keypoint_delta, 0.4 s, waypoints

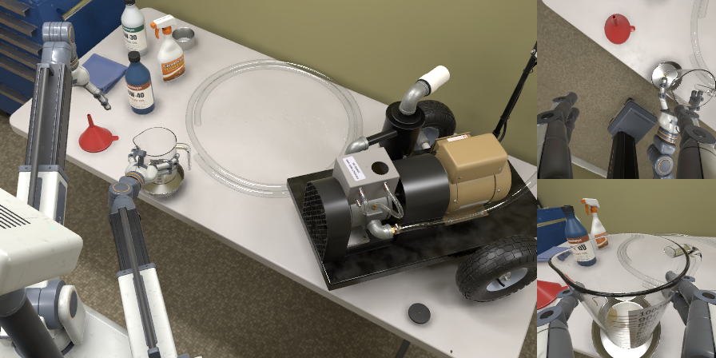R -291 1392 1178, 26 34 90, 96 -1 -28, 112, tips 0 -69 146, 12 61 147, -12 60 147. L -486 1198 1190, 0 100 0, 100 0 4, 126, tips 0 75 145, 12 -74 147, -12 -74 147. Camera 1554, 3 79 62, 100 -4 0

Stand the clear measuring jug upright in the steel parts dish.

R497543502515501496486504502t500533504i500472501m500472501 L500500500
